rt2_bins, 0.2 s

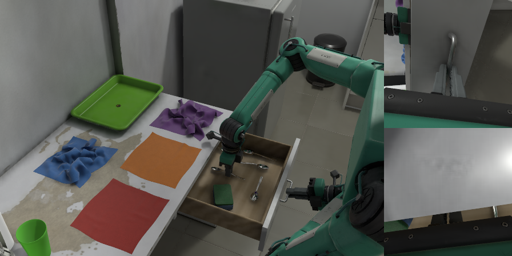R 520 -185 640, -1 0 -100, -1 -100 0, 5. L 280 -151 667, 94 0 -34, -34 0 -94, 8. Base. Camera 235 839 1692, 31 -72 -62, -92 -40 1

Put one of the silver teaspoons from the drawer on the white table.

0 116 128 140 128 128 128 244 128 128 128 128 128 128 255 128 128 128
